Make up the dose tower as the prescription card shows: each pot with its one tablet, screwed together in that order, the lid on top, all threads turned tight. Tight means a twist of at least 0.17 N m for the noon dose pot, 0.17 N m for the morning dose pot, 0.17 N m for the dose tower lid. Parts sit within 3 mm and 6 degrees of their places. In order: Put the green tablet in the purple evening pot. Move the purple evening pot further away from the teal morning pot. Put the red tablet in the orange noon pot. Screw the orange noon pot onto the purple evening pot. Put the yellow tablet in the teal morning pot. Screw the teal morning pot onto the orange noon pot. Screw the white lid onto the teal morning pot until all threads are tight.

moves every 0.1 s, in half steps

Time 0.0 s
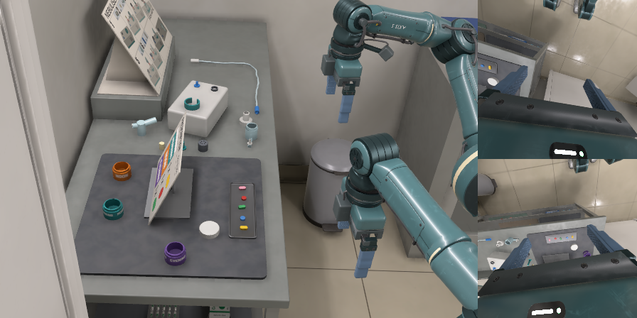C537 R562665520501600501510501400110e629634546 L559684429500600501509501400110e590642362

hold
R500496500 L500496500
R500482500e500482500 L500482500e500482500
R500466500e500464500 L500466500e500464500
R500454500e500456500 L500454500e500456500
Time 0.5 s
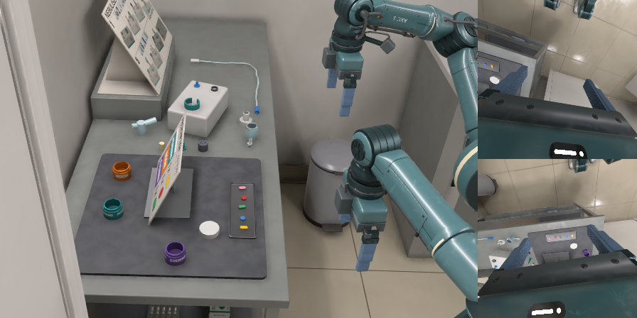C537 R562660520501600501510501400110e629630546 L559678428500600501509501400110e590638362

R500448500e499454496 L500448500e501454502
R500450500e499456496 L500450500e501456502
R500460500e500460500 L500458500e500460500
R500462500e500460502 L500462500e498460500
R500466500e501460502 L500466500e499460498
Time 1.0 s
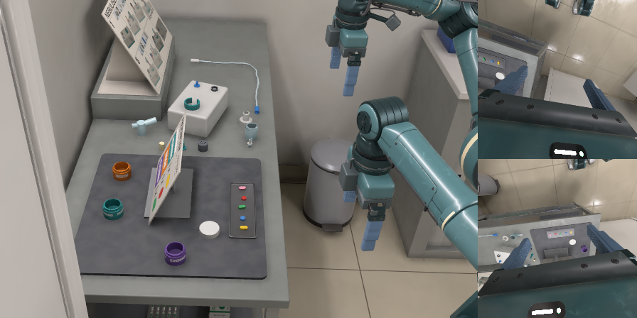C537 R562647520501600501510501400110e629618545 L559666429500600501509501400110e591626362

R500476500e501468504 L500476500e499466498
R500490500
hold
hold
hold
hold
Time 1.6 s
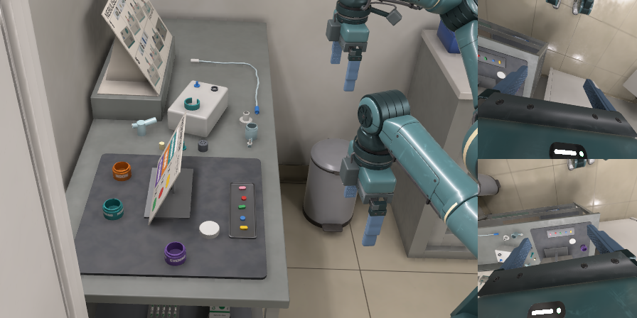C537 R562646520501600501510500400110e629614546 L559664428500600501509501400110e590622362

hold
R501500504500502500500
R501502511498506501500
R503502519498512501500
R503504528497516503500e516508510
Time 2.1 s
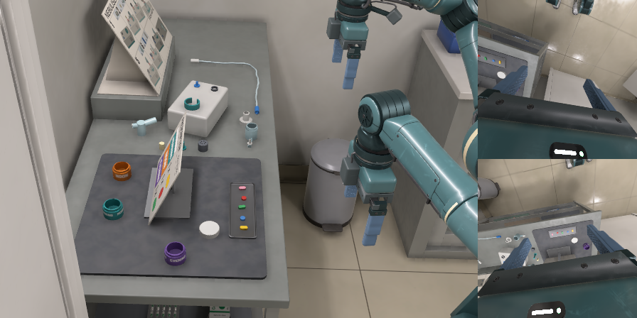C537 R563646523500600499504499400110e630615547 L559664429500600501509501400110e590622362

R505508536495522503500e521510514
R508512543491526502500e522518518
R508516550491530504500e526524521
R509520554489536503500e527530523
R512526557487538501500e527534525
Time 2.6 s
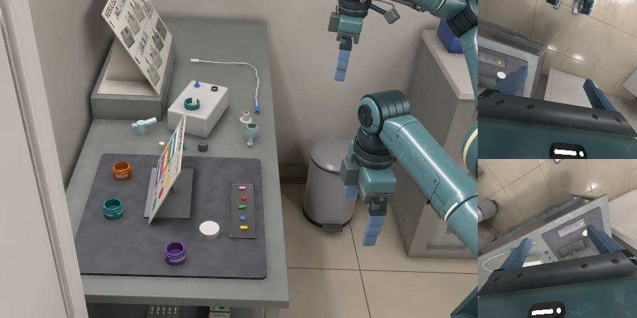C537 R565650536495599491475490404110e636621552 L559664428500600501509501400110e590622362

R512536559485540500500e526540527
R510544558484542500500e526546527
R509552554482542497500e523548524
R507560547481542495500e516556525
R502568540481542493500e511562523
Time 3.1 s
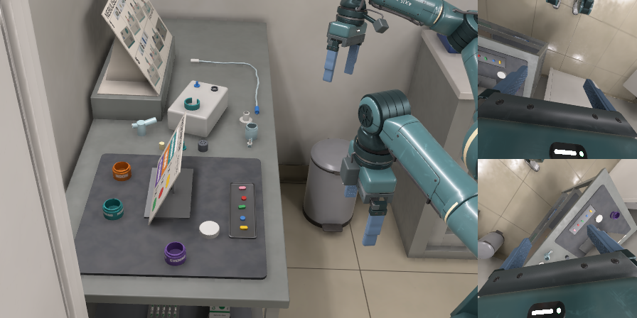C537 R567664551491597477439476424110e643634560 L559664428500600501509501400110e590622362

R496576530480542491500e501564521
R489580518480540489500e494562517
R482582506481536487500e488564514
R475584492481532485500e477564511
R468582479484528483500e465564508
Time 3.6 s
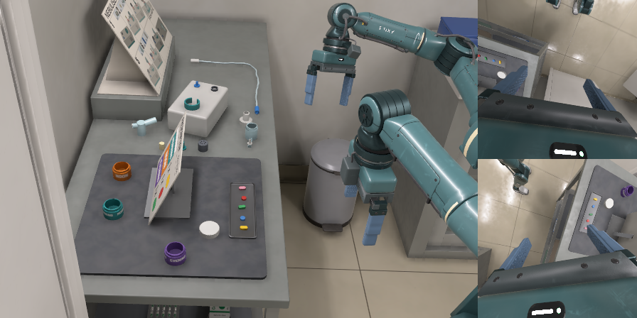C537 R564684554491592463416473453110e641652564 L559664429500600501509501400110e590622362

R463578468486526482500e458554504
R458572456488524481500
R456564447493520480500e444542492 Le500500500
R453554442497518481500e441534489
R449542440502516484500e438520484 Le500500500
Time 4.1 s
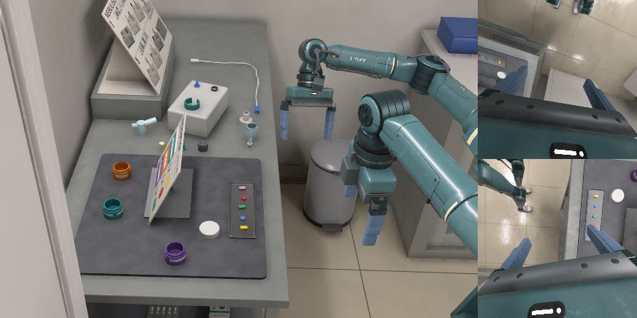C537 R552703542498590456404486474110e627665562 L559664429500600501509501400110e590622362

R452538438506514483500e438510482
R451526440510512486500e439502478
R454518445513512489500e440492476 Le500500500
R457510450517510492500e444484475
R460502457520510493500e449478474 Le500498500
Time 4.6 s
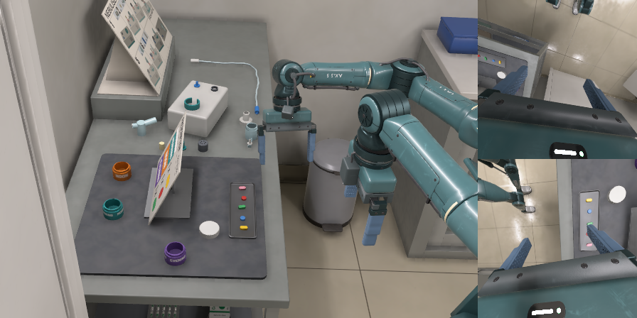C537 R538710525506594467401501486110e610665556 L559664429500600501509501400110e590622362

R464498464520512495500e453472474 Le502498500
R466494473521512497500e461468474
R468488479521512499500e463466474
R471484484520512501500e469466476
R474484489520510503500e478470480
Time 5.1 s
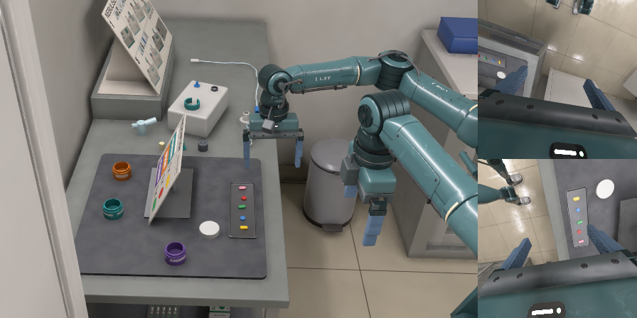C537 R529707518505599485400505498110e599656549 L559664428500600501509501400110e591622362

R477482492517510504500e478468480
R480484497515510504500e486472484
R484484500514508503500e491478487
R487486501512506503500e491480487
R491488502510504502500e494484490
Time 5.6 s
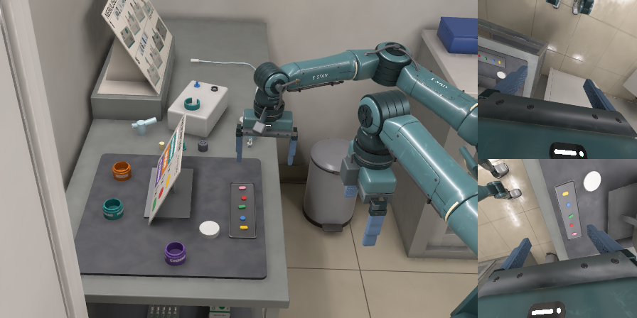C537 R524703518501600498400501506110e595649544 L559664428500600501509501400110e591622362

R494492500505504503500e497488495
hold
R500500500
hold
hold
R493518502500522498460
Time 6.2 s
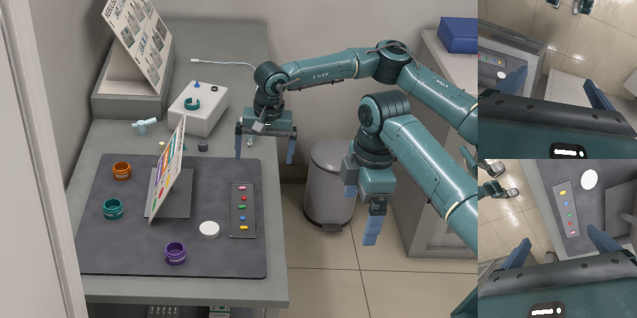C537 R524703518500600500400500507110e594647544 L559664429500600501509501400110e591621362

R484542504500550498460
R476568506500576500460
R470588511500596500460
R466596512500606500460
R466592510500606502460
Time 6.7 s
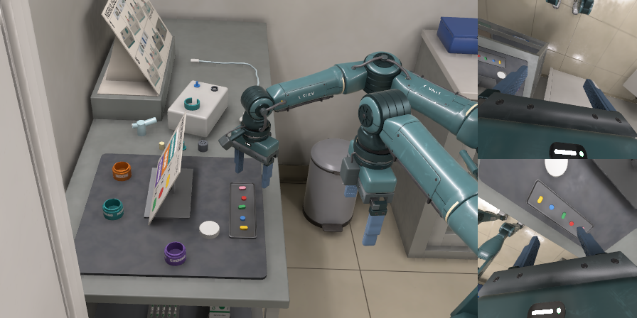C537 R517722520501600500432501573069e588655539 L559664429500600501509501400110e591621362

R473574508500586502460
R484550506500562500461e481514479
R491526502502532500500e489506487
R496506499501510502500e497500497
R500500500
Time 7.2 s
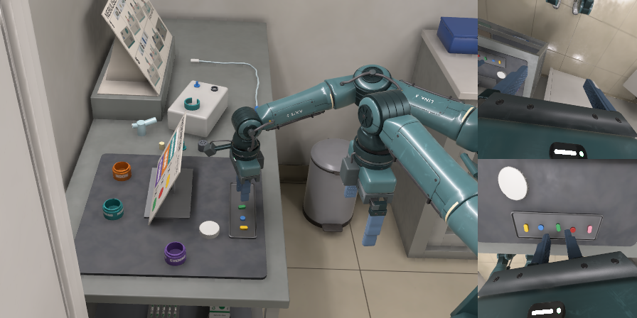C537 R513734521501600500474500597024e584659535 L559664428500600501509501400110e591622362

hold
R502502500
R502514500500502500500
R501530502
R501542502500502500500
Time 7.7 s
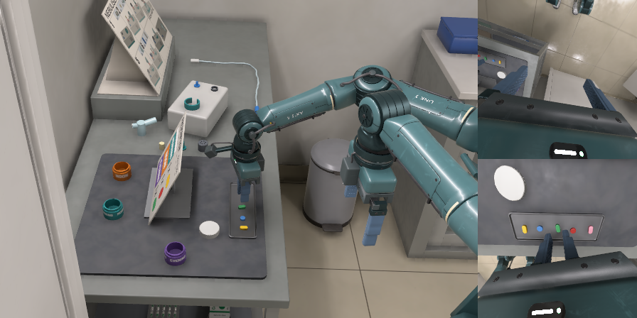C537 R514737522500600500475500597021e584660535 L559664428500600501509501400110e591622362

R500544502
R500536502
R500524500
R500512500
hold
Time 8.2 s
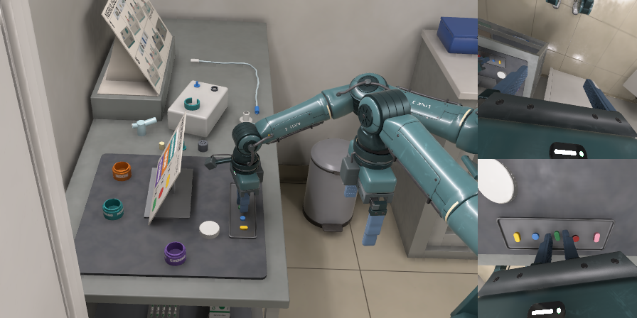C537 R514745522500600500476500597021e583664534 L559664429500600501509501400110e591622362

hold
hold
R500500500500500500487
hold
hold
hold
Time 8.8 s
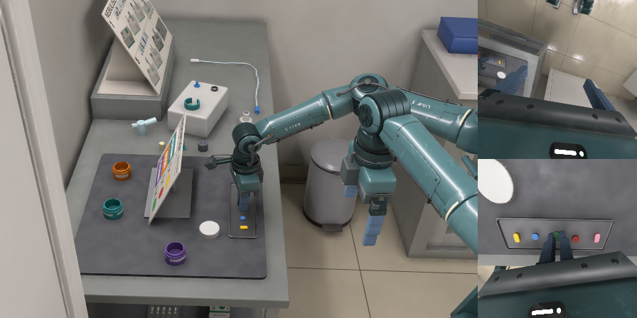C537 R514745522500600500476500597009e583664534 L559664429500600501509501400110e591622362

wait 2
R500494500500500500497
R500482500
R511474497500496500500
R531470491500484500500
R555472487500470500500
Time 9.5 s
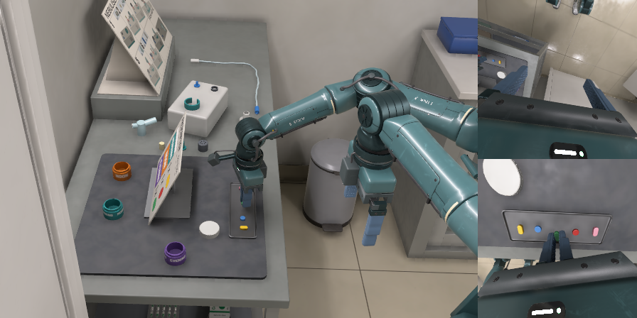C537 R517740521500600500471500596009e586661537 L559664428500600501509501400110e591622362

R575478482500458500500
R575488482500458500500
R557496486500466498500
R534500490500478498500 L500500500
R514502495
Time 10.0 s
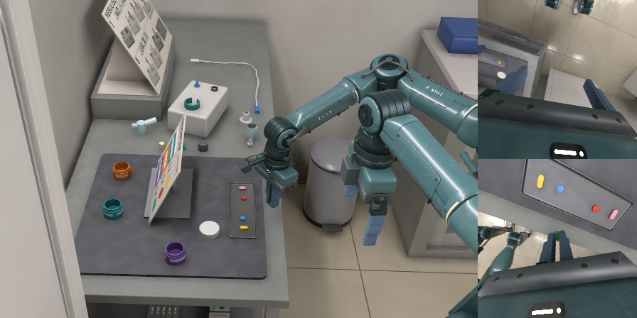C537 R533737517500600500442500581009e597658548 L559664429500600501509501400110e591622362

hold
hold
hold
B501498504
B502493514
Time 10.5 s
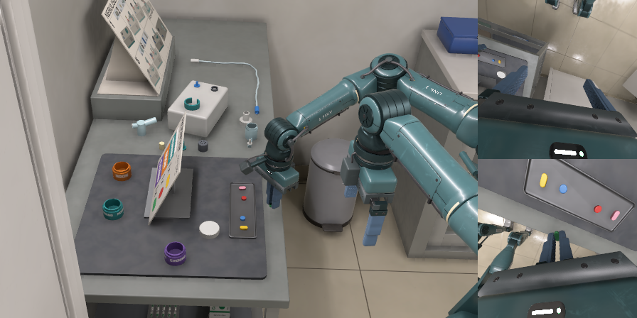C537 R532737516500600500441500580009e596658548 L559664428500600501510501401110e591622362

B505486528
B508479542
B510474553
B512471561
B513469565
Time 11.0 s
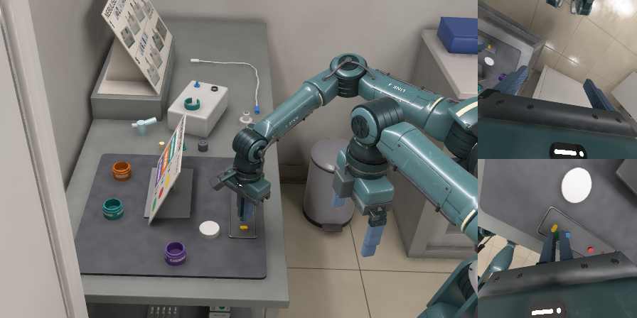C537 R514737505500600500429500570009e572658546 L555664422500600501526501403110e597622362

B513468565
B512470561
B510474554
R500498500 B508480543
B506486530
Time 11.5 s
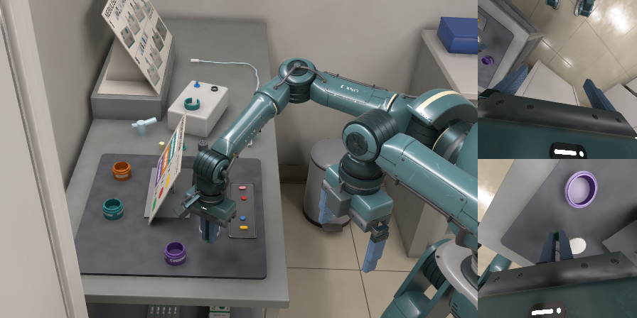C537 R493737484500600500415500552009e541658538 L551664412500600501547501412110e606622364

B503493515
hold
hold
hold
hold
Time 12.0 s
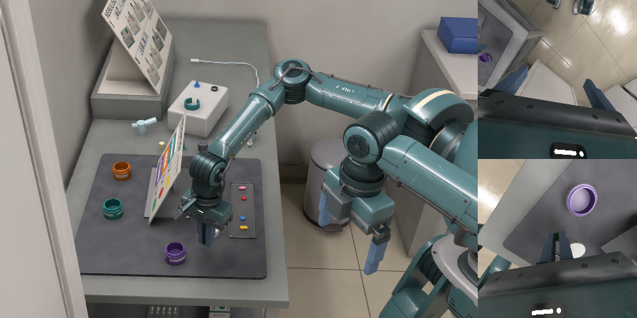C537 R492737482500600500414500551009e537658536 L551664412500600501548501413110e607622364

R496500501500498500500
R485496500500492500500
R469490500500482500500
R448484501500472500500
R437482503500466500500
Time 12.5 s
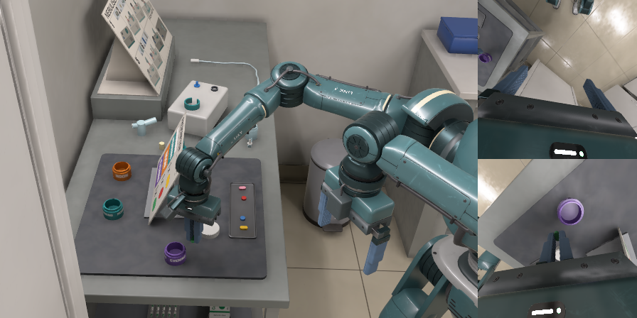C537 R483734482500600500407500536009e536658533 L551664412500600501548501413110e607622364

R444488500500468500500
R460494502500476500500
R479498501
R494500500
hold
hold
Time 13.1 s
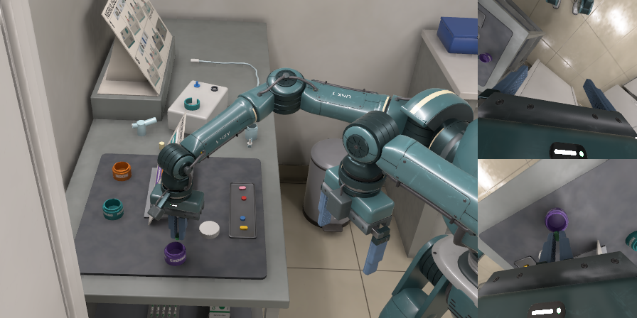C537 R475733483500600500403500523009e533659527 L551664412500600501548501413110e606622364

R495506488
R491514477
R491520477
R495522486
R497528495
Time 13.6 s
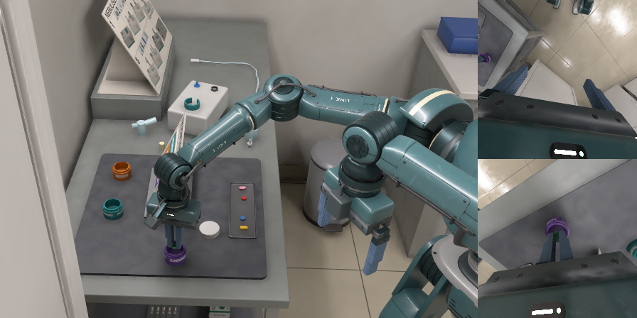C537 R474737479500600500403500523009e531661522 L551664412500600501548501413110e606622364

R498530500
R500526500
R500520500
R500510500
R500504500
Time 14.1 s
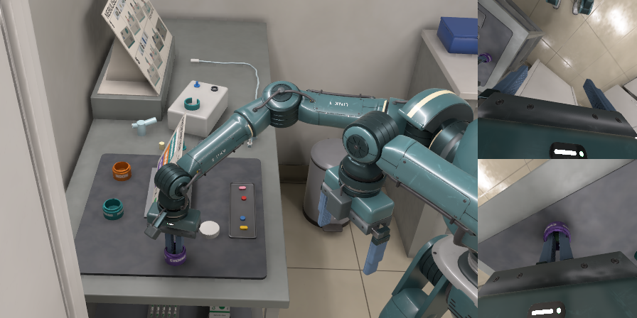C537 R474743479500600500403500523009e531664520 L551664412500600501548501413110e606622364

hold
hold
R500500500500498500503
hold
R500498500
R500486500
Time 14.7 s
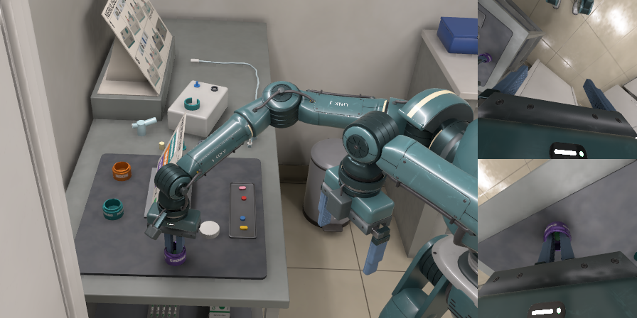C537 R474743479500600500402500522012e531664520 L551664412500600501548501413110e606622364

R500470500
R502456500
R501450502
R502470507
R501494511
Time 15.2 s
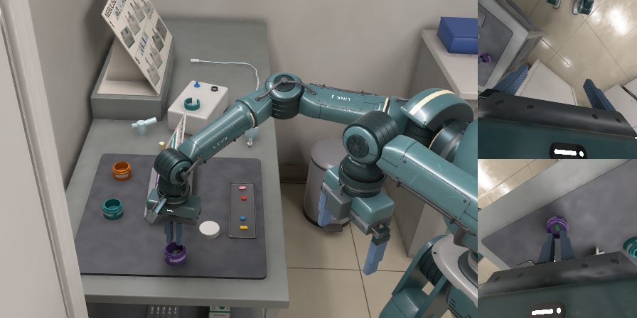C537 R474734479500600500402500522012e532660523 L551664412500600501548501413110e606622364

R502504509
hold
hold
hold
R499502498500500498540
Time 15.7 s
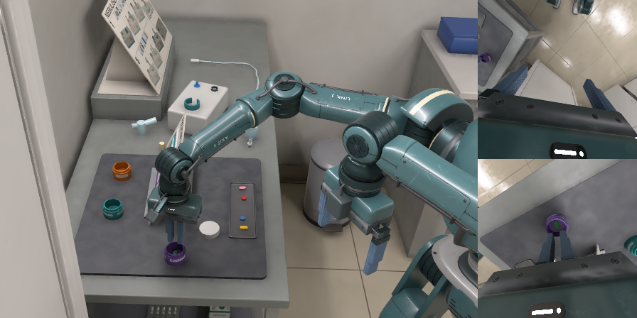C537 R474734480500600500402500522012e532660524 L551664412500600501548501413110e606622364

R498506493500500498540
R498508493500500500540
R499508496500500500539
R499510496
R499510496
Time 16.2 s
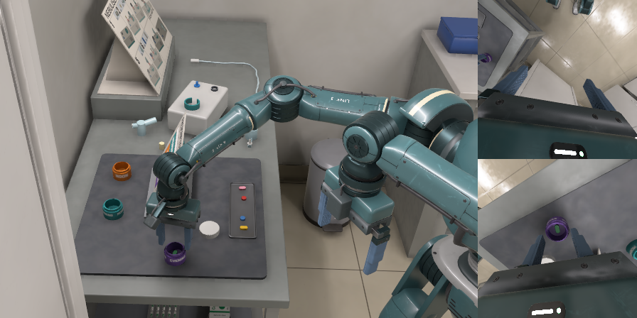C537 R474736479501600500402501522051e531661522 L551664412500600501548501413110e606622364

R499510498
R500512498
R500522498
R500530500
R500530500
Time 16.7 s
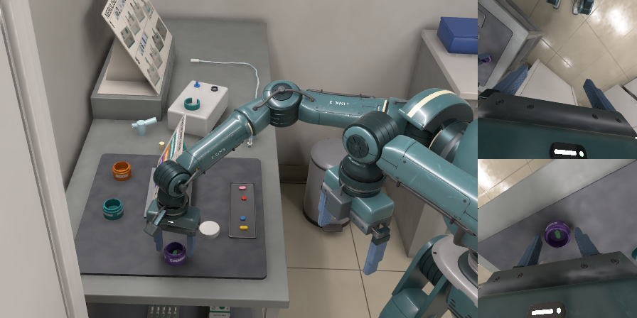C537 R474741478501600500402501522063e531664520 L551664412500600501548501413110e606622364

R500522500
R500512500
hold
hold
R500500500500500500477
hold
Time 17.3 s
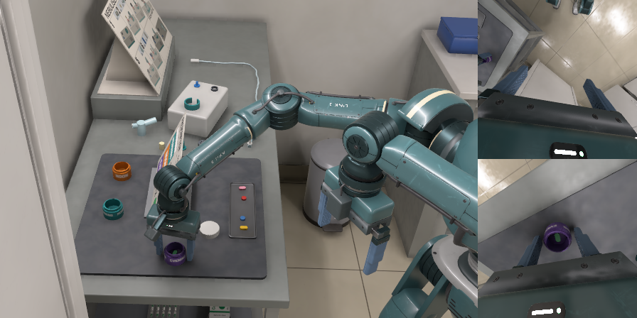C537 R474744478501600500402501522063e531665520 L551664412500600501548501413110e606622364

hold
hold
R500498500
R500488500e498488500
R504476501500498500500
